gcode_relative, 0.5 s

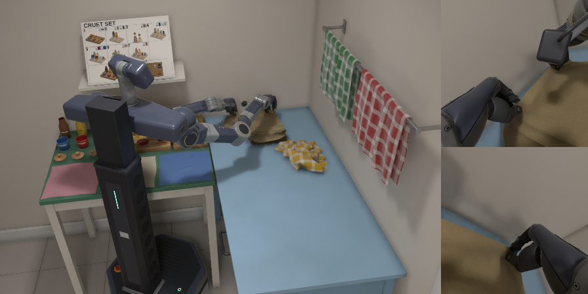R 801 -344 844, 40 -10 -91, 90 23 37, 1, tips 21 35 124, 21 52 126, 8 51 126, -13 47 122, -28 49 110. L 707 -182 842, 38 -21 -90, -93 -5 -38, 0, tips 18 -38 124, 22 -55 127, 1 -50 126, -13 -47 122, -28 -49 109. Base. Camera -1299 -1031 2117, 74 35 -57, 40 -92 -4

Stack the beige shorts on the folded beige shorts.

T1 G91 G1 X3.1 Y1.9 Z3.8 A0.0 B0.0 C0.0 S42.1
T1 M100 (thumb) -5.2 -57.5 20.3
T1 M100 (index) 3.2 48.6 13.1
T1 M100 (middle) -0.9 39.6 6.7
T1 M100 (ring) -0.7 27.7 0.2
T1 M100 (little) -0.6 30.0 0.3
T2 G91 G1 X3.4 Y0.7 Z4.0 A0.0 B0.0 C0.0 S40.8
T2 M100 (thumb) -5.2 60.6 20.9
T2 M100 (index) 2.2 -49.7 11.6
T2 M100 (middle) -2.4 -35.9 7.0
T2 M100 (ring) -0.6 -27.7 0.6
T2 M100 (little) -1.1 -30.5 0.8
